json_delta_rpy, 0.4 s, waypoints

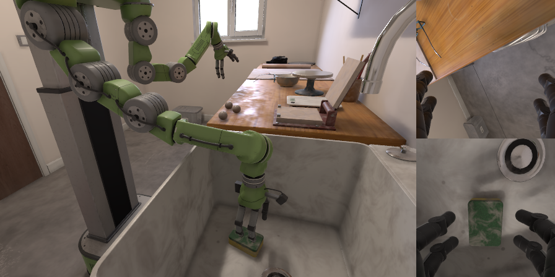R 641 -207 646, 6 -1 -100, -25 -97 0, 74, tips 18 -45 147, 18 45 147, -18 45 147, -18 -45 146. L 366 644 989, 25 52 -82, -43 -70 -57, 126, tips 18 74 147, 18 -74 147, -18 -74 147, -18 74 147. Camera 671 -689 1144, -29 86 -42, 95 31 -3

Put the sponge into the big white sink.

{"right": {"position": {"x": 7.9, "y": -2.2, "z": 160.3}, "rotation": {"roll": -3.5, "pitch": -11.9, "yaw": 0.4}, "thumb": {"thumb_x": 0.0, "thumb_y": 0.1, "thumb_z": 0.0}, "index": {"index_x": 0.0, "index_y": 0.4, "index_z": -0.5}, "middle": {"middle_x": 0.0, "middle_y": -0.1, "middle_z": 0.1}, "ring": {"ring_x": 0.0, "ring_y": 0.5, "ring_z": 0.0}}, "left": {"position": {"x": 0.1, "y": 0.0, "z": -0.1}}}
